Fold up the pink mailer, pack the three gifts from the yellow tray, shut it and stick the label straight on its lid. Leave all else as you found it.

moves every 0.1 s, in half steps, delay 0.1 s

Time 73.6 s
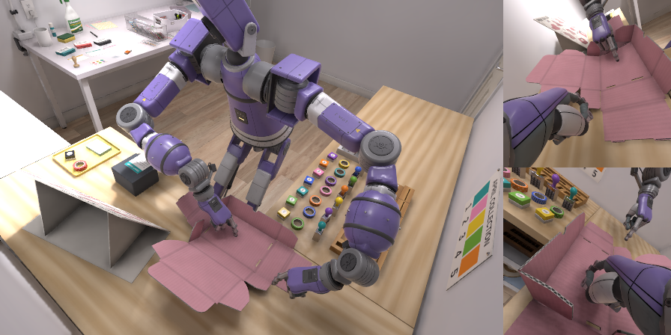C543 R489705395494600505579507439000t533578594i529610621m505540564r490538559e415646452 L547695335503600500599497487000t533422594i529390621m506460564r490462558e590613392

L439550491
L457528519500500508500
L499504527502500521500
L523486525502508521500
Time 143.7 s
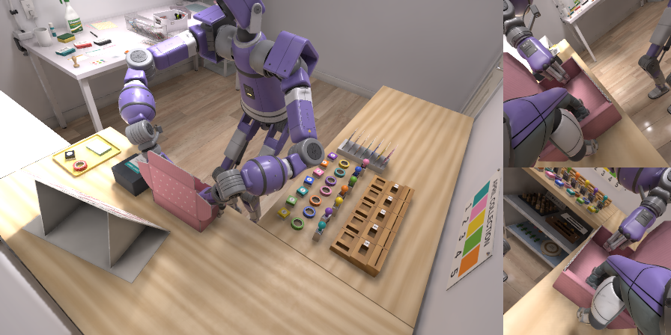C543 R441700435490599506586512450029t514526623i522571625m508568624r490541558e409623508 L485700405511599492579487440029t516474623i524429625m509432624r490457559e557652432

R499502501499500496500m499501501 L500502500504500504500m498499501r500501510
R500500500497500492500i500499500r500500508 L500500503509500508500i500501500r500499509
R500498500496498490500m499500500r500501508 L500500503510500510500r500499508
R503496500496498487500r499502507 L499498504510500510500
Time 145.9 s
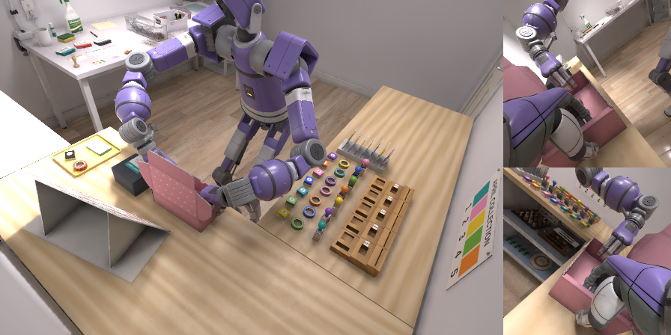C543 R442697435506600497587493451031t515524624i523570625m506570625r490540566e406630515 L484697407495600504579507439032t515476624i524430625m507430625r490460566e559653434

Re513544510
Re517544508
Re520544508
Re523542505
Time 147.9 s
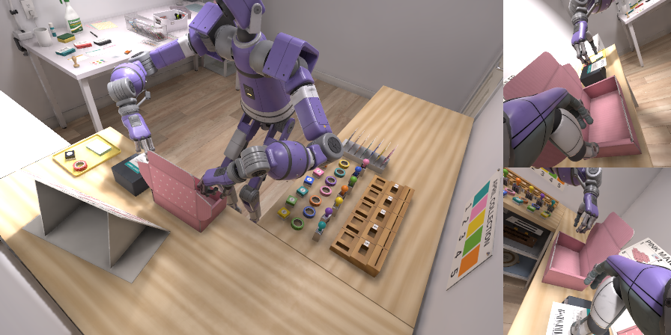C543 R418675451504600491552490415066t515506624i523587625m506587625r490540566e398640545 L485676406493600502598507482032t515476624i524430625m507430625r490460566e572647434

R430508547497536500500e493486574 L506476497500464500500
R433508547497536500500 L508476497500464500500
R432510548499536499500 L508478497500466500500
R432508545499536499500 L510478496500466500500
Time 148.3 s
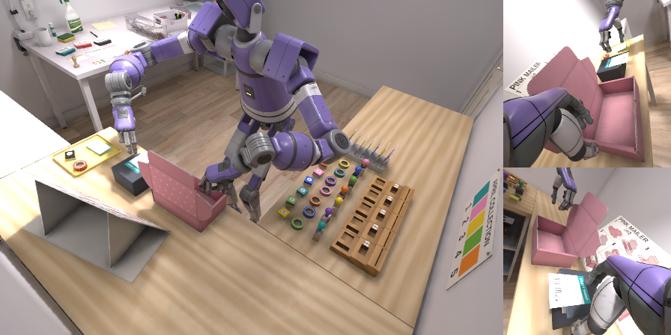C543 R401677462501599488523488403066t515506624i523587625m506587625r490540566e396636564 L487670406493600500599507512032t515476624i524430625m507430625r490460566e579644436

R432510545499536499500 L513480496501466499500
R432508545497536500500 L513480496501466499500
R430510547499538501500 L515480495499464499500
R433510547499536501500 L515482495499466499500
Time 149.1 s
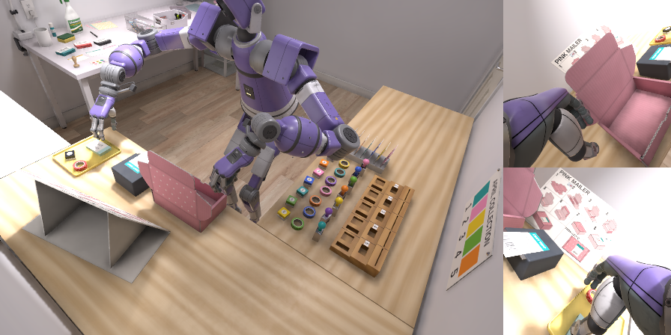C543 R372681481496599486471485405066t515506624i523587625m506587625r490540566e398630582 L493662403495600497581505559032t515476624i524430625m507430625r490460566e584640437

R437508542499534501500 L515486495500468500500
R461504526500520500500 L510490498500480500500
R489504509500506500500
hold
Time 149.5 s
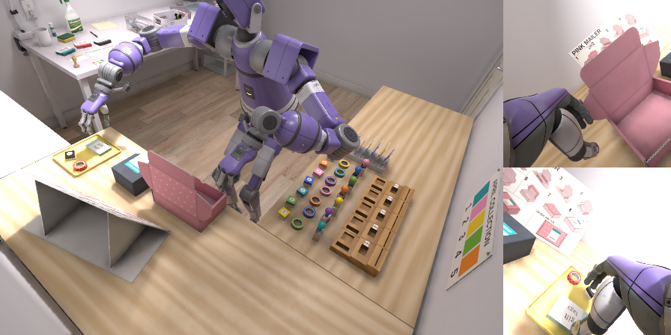C543 R362682488493599486453484413066t515506624i523587625m506587625r490540566e399628586 L496659403496600496569506572032t515476624i524430625m507430625r490460566e584640436

hold
R489528492508504497500e494516475
R477560483517508491500e491534449 Le500494497
R474572478518510490500 L499502499
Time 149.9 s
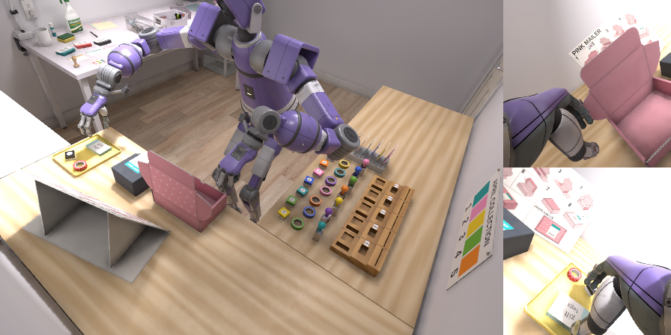C543 R359689487496600492450491414066t515506624i523587625m506587625r490540566e398632581 L496660403496600496569505572032t515476624i524430625m507430625r490460566e584639436

R476564482517508491500
R486552489511504494500
R494536494
R499528501
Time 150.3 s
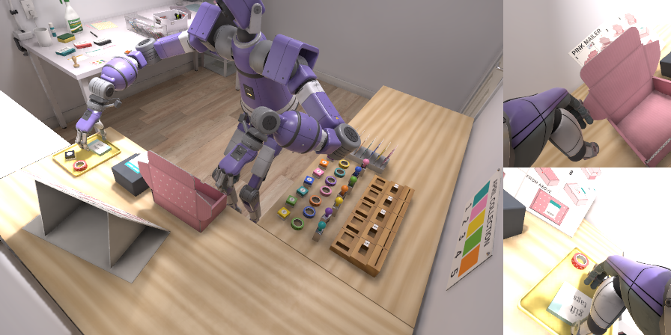C543 R356699484501600500447501415066t515506624i523587625m506587625r490540566e398637573 L495660402496600496569506572032t515476624i524430625m507430625r490460566e584639436

R500524503
R500516500
hold
hold
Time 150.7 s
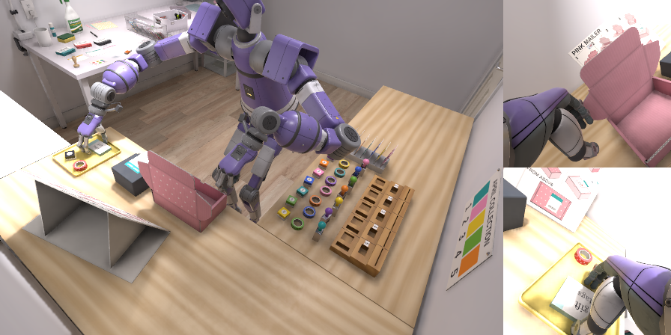C543 R356704485500600500447500415066t515506624i523587625m506587625r490540566e399639571 L496660402496600496569506572032t515476624i524430625m507430625r490460566e584639436

Rt500504500i500497500m500497500
Rt500509500i500491500m500492500
Rt500503500i500499500m500499500
Rt500508500i500497500m500497500r500500498
Rt500499500i500496500m500496500r501500500
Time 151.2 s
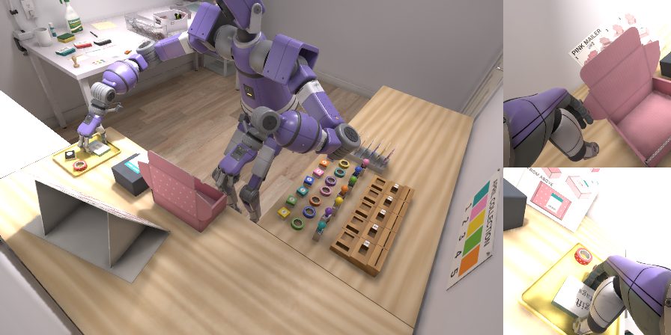C543 R356704485500600500447500415056t515512624i523582625m506582625r490540566e399639572 L496660402496600496569506572032t515476624i524430625m507430625r490460566e584639436

hold
Rt500504500i500499500m500499500
Rt501514499i500499500m500499500r500500498
Rt501520498i500496500m500496499r500500497
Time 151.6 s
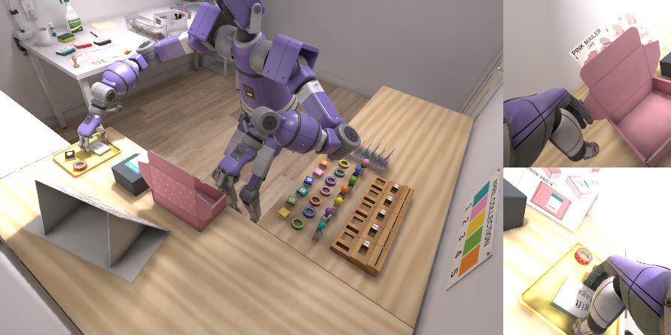C543 R356704485500600500447500415054t515511624i523580625m506580625r491540566e399639572 L496660402496600496569506572032t515476624i524430625m507430625r490460566e584639436

Rt501518497i499492499m500493498
Rt501517497i499489499m500490498r500500497
Rr500500497
hold
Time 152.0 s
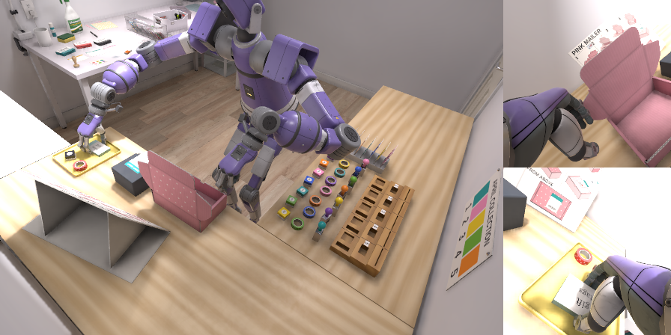C543 R356704485500600500447500415051t515515624i523581625m506581625r491540562e399639572 L495660402496600496569506572032t515476624i524430625m507430625r490460566e584639436

Rr500500497
hold
R500496500t501518497r500501497
R500476500
R500452500
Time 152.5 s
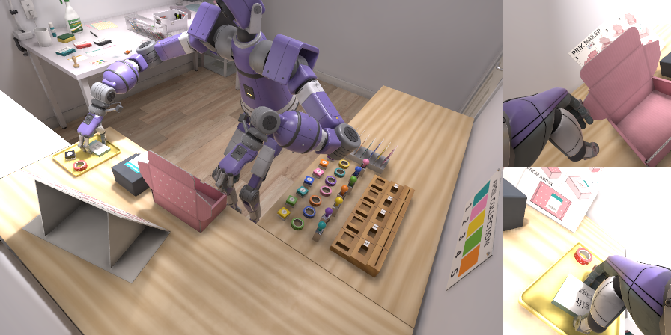C543 R356704485500600500447500415051t515515624i523581625m506581625r491541558e399639572 L495660402496600496569506572032t515476624i524430625m507430625r490460566e584639436

R503424497i500491499r499501499
R508408494500502500500
R532412484
R557428472i499491499r500501499
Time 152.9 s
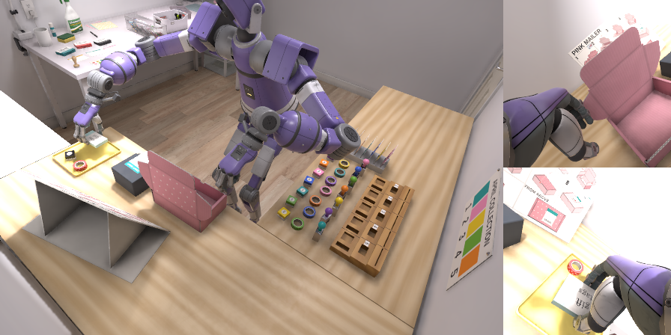C543 R357689484500600500446500416051t515515624i524581625m506581625r490542557e397634574 L495660402496600496569506572032t515476624i524430625m507430625r490460566e584639436

R574454460
R585474455e495504476
R591486454
R592492453
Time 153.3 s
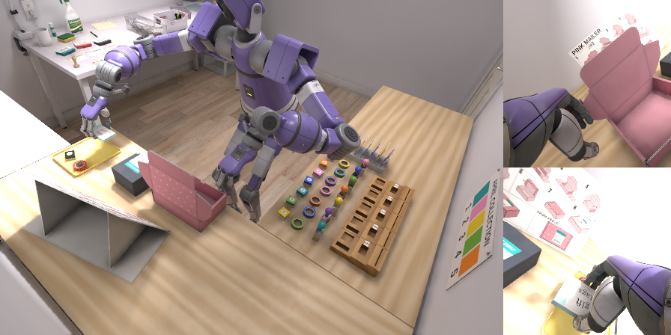C543 R372677476500600500446500416051t515515624i524581625m506581625r490543556e396633571 L496660402496600496569505572032t515476624i524430625m507430625r490460566e584639436

R592496453
R594500452
R591502452
R592502450
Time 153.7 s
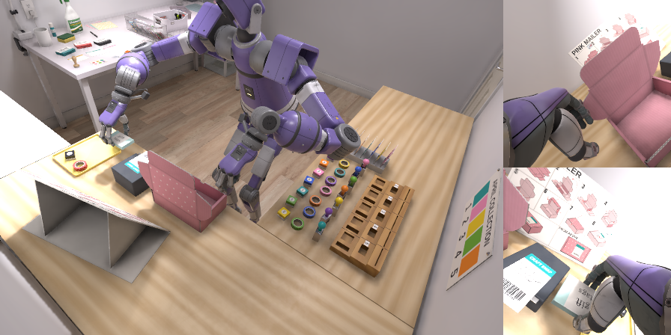C543 R392676466500600500446500416051t515515624i524581625m506581625r490543556e397638561 L496660402496600496569505572032t515476624i524430625m507430625r490460566e584639436

R592500450500502500500e514524428
R592502450e520520425
R590502450
R591502449
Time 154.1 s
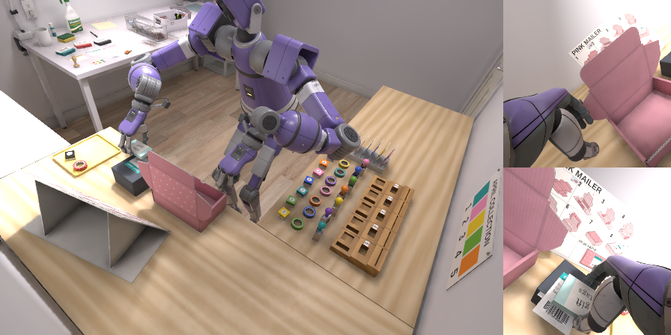C543 R413677455500600500445500416051t515515624i524581625m506581625r490543556e400644546 L496660402496600496569506572032t515476624i524430625m507430625r490460566e584639436

R588502446
R588502443
R585504440e545508416
R582504438e548502418
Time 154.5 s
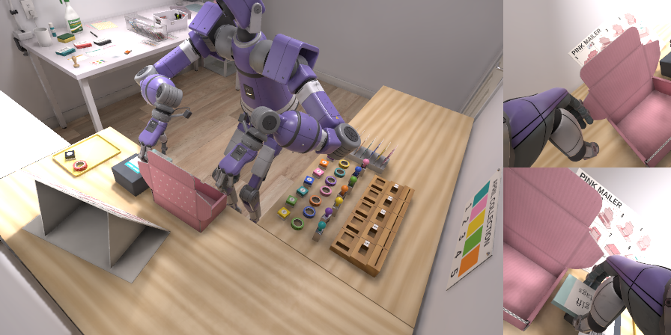C543 R432677444500600500445500416051t515515624i524581625m506581625r490543556e409649527 L495660403496600496569505572032t515476624i524430625m507430625r490460566e584639436

R578506433e556500421
R572512434e559500430
R560534441e556508448
R543554455e546516469
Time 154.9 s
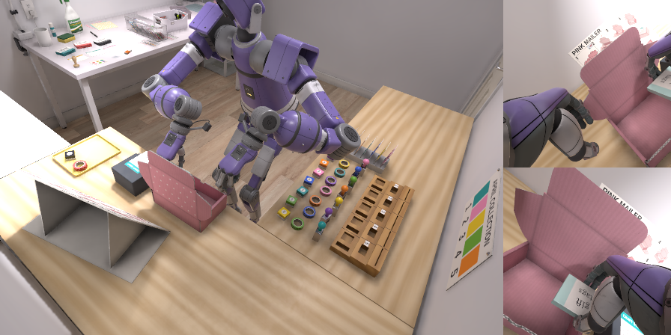C543 R449679429500600501445500416051t515515624i524581625m506581625r490543556e421649510 L496660402496600496569506572032t515476624i524430625m507430625r490460566e584639436

R522540477e525512488
R506514494
hold
hold
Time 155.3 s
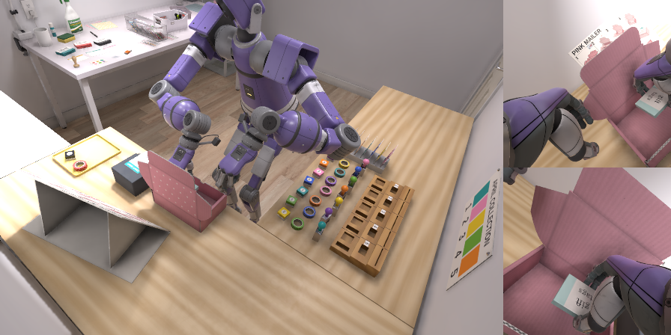C543 R455686423500600500445500416051t515515624i524581625m506581625r490543556e427651506 L495660403496600496569506572032t515476624i524430625m507430625r490460566e584639436

R499528499499502499500
R497556497
R496566499
R499562499
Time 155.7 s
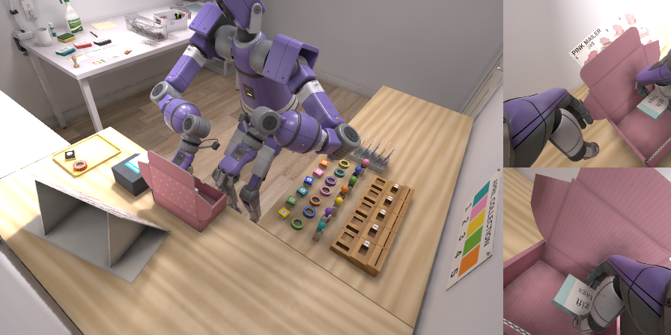C543 R455692423500600500444500417051t515515624i524581625m506581625r490543556e428654507 L496660402496600496569506572032t515476624i524430625m507430625r490460566e584639436

R499542499
R500524500
R500516500
R500514500500502500500t501513498i499493499m500493499e500498500
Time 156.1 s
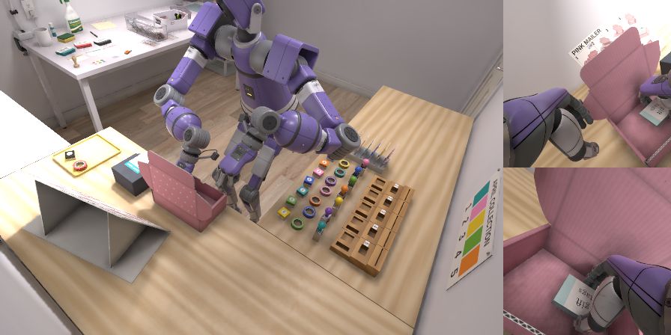C543 R455702423500600500445500417051t515515624i524581625m506581625r490543556e430657509 L496660402496600496569506572032t515476624i524430625m507430625r490460566e584639436

Rt500505500i500498500m500498500
Rt500499500i500501500m500501500
Rt500499500i500501500m500501500
Rt500499500i500502500m500502500
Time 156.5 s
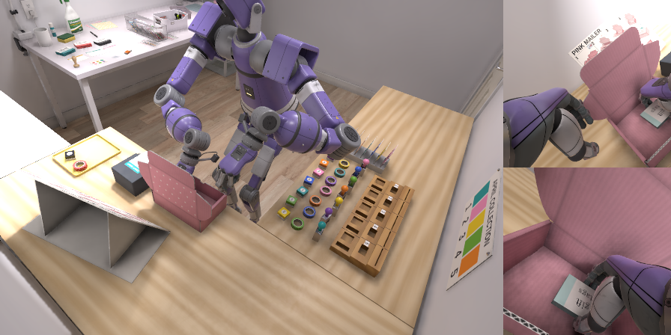C543 R455704423500600500444500417054t515513624i524582625m506582625r490543556e430657509 L496660402496600496569506572032t515476624i524430625m507430625r490460566e584639436

Rt500498500i500502500m500502500
Rt500496500i500504500m500504500
Ri500502500m500504500
Rt500498500m500504500
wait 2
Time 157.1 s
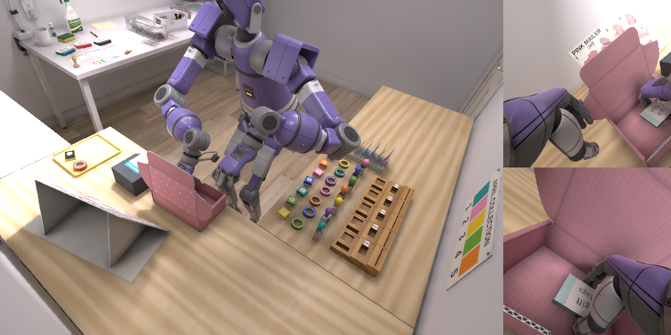C543 R455704423500600500444500417062t515509624i524586625m507587625r490543556e430657509 L496660402496600496569506572032t515476624i524430625m507430625r490460566e584639436

hold
R501476501
R501452501
R500442503t500499500m500498500r500498504
R501440504t500500499i500499500m500497500r500497510
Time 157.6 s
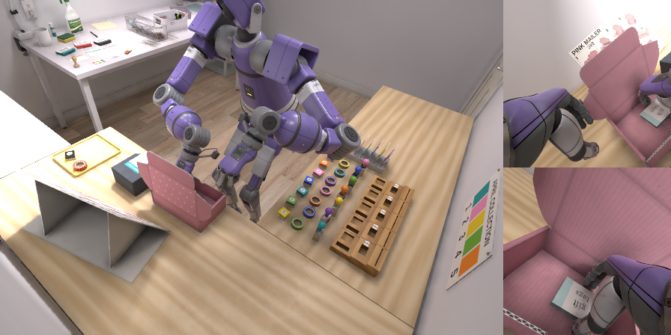C543 R455697423500600500444500417063t515509624i524585625m507588625r490543556e429655508 L495660402496600496569506572032t515476624i524430625m507430625r490460566e584639436

R500424508500510503500t500504500i500498500m500499500
R492408517499518504500t500501500i500499500m500498500e488470480
R467420540499522504500t500499500e470476502
R440446562499524504500t500498500e457490531
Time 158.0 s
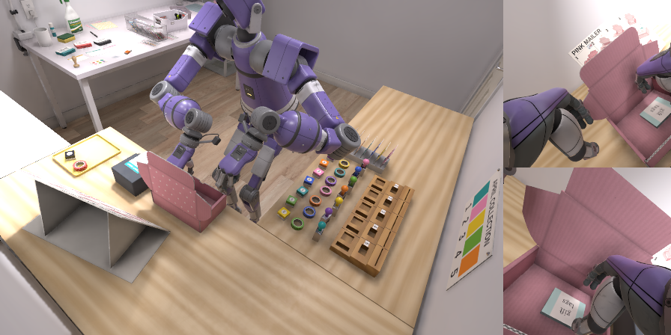C543 R454682425499600499439498421059t515511624i524584625m507586625r490540565e427651506 L496660402496600496569505572032t515476624i524430625m507430625r490460566e584639436

R422474569499524501500e451500550
R415492568500524503500e450504560
R408500558499524504500e454502562
R400504549499524504500e459498560
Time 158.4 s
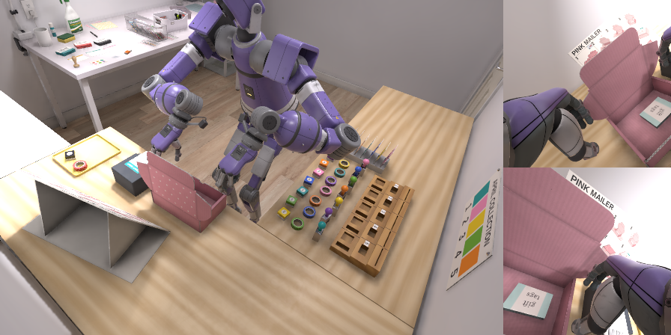C543 R439675439496600498426496433060t515509624i524584625m507585625r490540566e417650515 L495660403496600496569506572032t515476624i524430625m507430625r490460566e584639436

R397506537499522504500e464494554
R395508532499522504500e468492550
R396510527499524504500e473492543
R393510522499524504500e477490539
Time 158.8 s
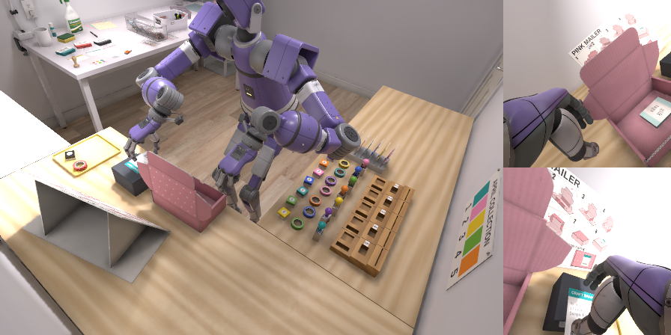C543 R416676448493600497415492447060t515509624i524584625m507585625r490540566e409649528 L495660403496600496569506572032t515476624i524430625m507430625r490460566e584639436

R393510519499524504500e479488533
R393510519499522504500
R393512519496522504500
R396510516496522504500
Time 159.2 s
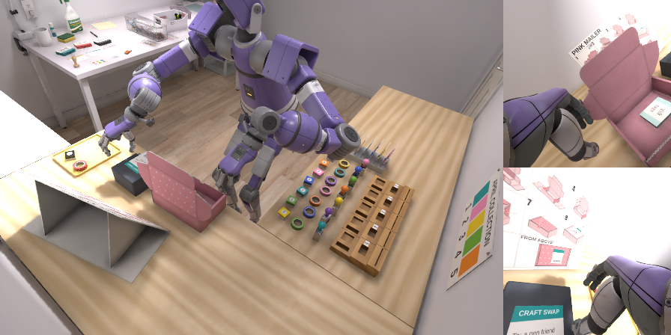C543 R390678453489599498407489465060t515509624i524584625m507585625r490540566e404647537 L495660402496600496569506572032t515476624i524430625m507430625r490460566e584639436

R393512516499524504500
R391510515499524504500e492484500
R391512515497524506500e493482496
R401510513497520506500
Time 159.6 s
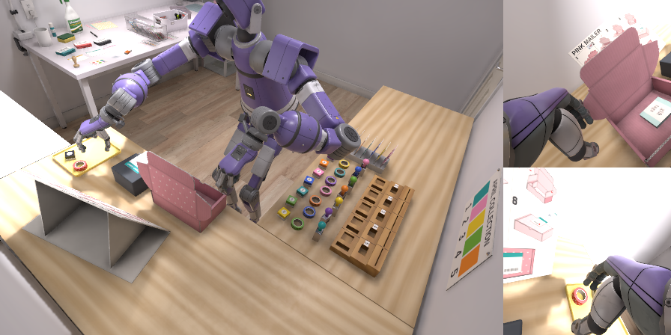C543 R366681456487599498402487483060t515509624i524584625m507585625r490540566e402644537 L495660402496600496569506572032t515476624i524430625m507430625r490460566e584639436

R438506510497512503500
R482502502499504501500
hold
hold
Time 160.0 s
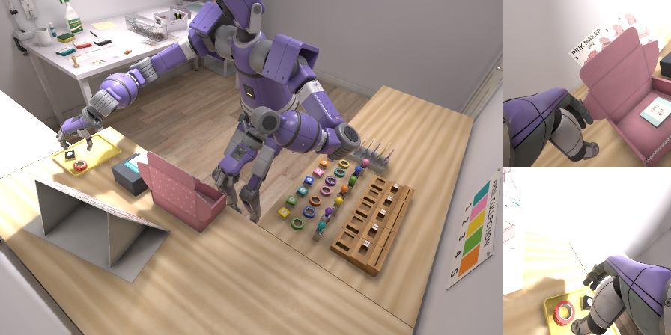C543 R355682458485599498402485491060t515509624i524584625m507585625r490540566e402643536 L495660402496600496569506572032t515476624i524430625m507430625r490460566e584639436

hold
hold
R491530497501500493500
R482560496501500487500
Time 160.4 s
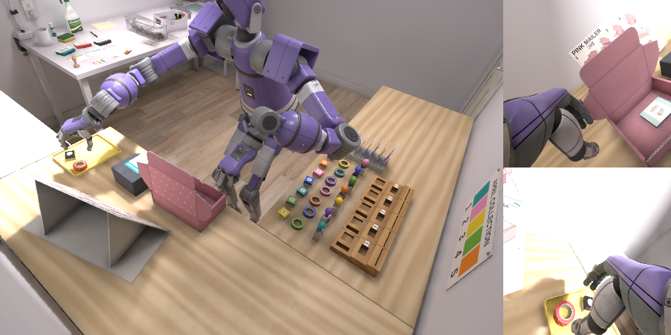C543 R355683458485599498402485490060t515509624i524584625m507585625r490540566e402643536 L496660403496600496569506572032t515476624i524430625m507430625r490460566e584639436

R479570496501500484500
R482566496501500487500
R489552497500500492500
R497534500
